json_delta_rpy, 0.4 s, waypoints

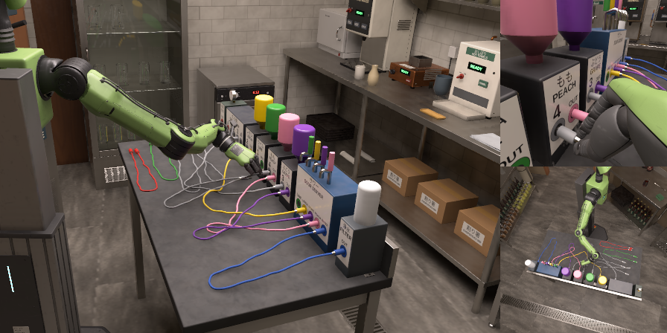R 312 -706 78, 16 -55 -82, -84 -51 18, 0, tips 12 35 125, 16 54 126, 7 44 70, -10 41 61. Base. Camera -1282 -605 845, 90 -4 -42, -3 -100 4

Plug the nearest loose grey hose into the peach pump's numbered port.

{"arm": {"position": {"x": 3.9, "y": -4.1, "z": 4.0}, "rotation": {"roll": -0.4, "pitch": 0.1, "yaw": 0.9}, "thumb": {"thumb_x": 3.9, "thumb_y": 11.0, "thumb_z": -3.0}, "index": {"index_x": 2.1, "index_y": -9.7, "index_z": -3.0}, "middle": {"middle_x": 0.0, "middle_y": 0.0, "middle_z": 0.6}, "ring": {"ring_x": 0.0, "ring_y": -0.4, "ring_z": 0.5}}, "base": {"forward": 0.1, "left": 0.0, "turn_left": 0.0}}
